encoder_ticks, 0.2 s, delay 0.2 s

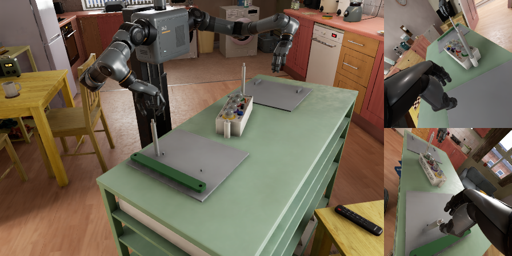R joints -4 58 32 106 92 -96 -44, 441 -484 1071, 0 0 -100, 64 77 0, 31, tips 17 23 124, 26 71 125, 6 71 125, -13 40 66. L joints 42 59 -24 90 99 -85 -52, 595 265 1050, 0 0 -100, -17 98 0, 43, tips 16 -17 124, 26 -76 125, 6 -76 124, -13 -40 66. Torso joints 723. Base. Camera 1159 -1085 1512, -57 66 -49, 77 63 -5
1998,2709,2412,3257,3090,954,1552,31,17,23,124,26,71,125,6,71,125,-13,40,66,2523,2719,1774,3069,3175,1086,1461,43,16,-17,124,26,-76,125,6,-76,124,-13,-40,66,723,0,0,2048

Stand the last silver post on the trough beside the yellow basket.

1994,2704,2406,3257,3083,961,1545,31,17,23,124,26,71,125,6,70,125,-13,40,67,2523,2719,1774,3069,3175,1086,1461,43,16,-17,124,27,-76,125,6,-76,124,-13,-40,66,723,0,0,2048
